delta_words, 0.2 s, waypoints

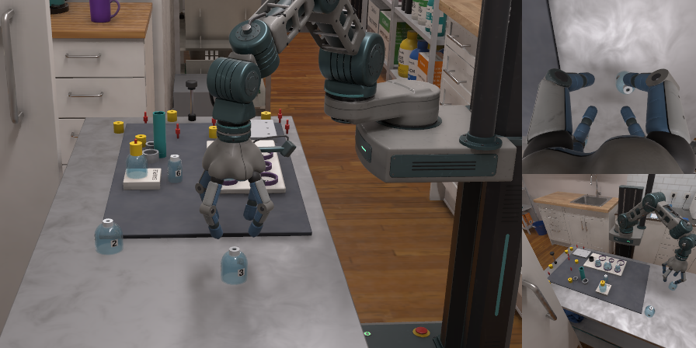R -39 647 1367, 0 100 1, -60 0 -80, 72, tips 0 -46 157, 45 0 158, 0 45 157, -45 0 158. Camera 743, 1 38 93, 100 -2 0

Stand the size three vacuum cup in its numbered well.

R right 2 down 10 near 34 tipnear 1 close 1t500500500i501500500m500500500r500500500
